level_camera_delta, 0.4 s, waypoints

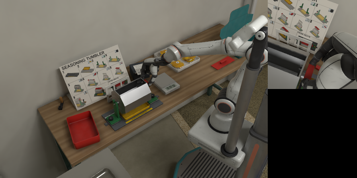R 9 1038 1250, -28 94 -20, -56 0 83, 24, tips 23 36 176, 23 97 178, 9 64 89, -14 61 79, -31 59 72. Base. Camera 1218, -4 66 75, 100 7 0

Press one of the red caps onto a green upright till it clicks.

R499500501500500500485t502530491i503470490m500499500r500500500l501499501 B500500500
